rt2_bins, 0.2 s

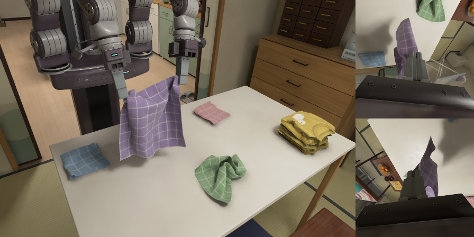R 513 -78 1090, 38 4 -93, -92 17 -37, 3. L 520 120 1090, 35 -24 -91, 94 4 35, 2. Base. Camera 1105 -288 1420, -69 47 -56, 54 84 4

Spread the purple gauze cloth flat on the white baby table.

0 128 128 128 128 128 128 239 128 128 128 128 128 128 247 128 128 128
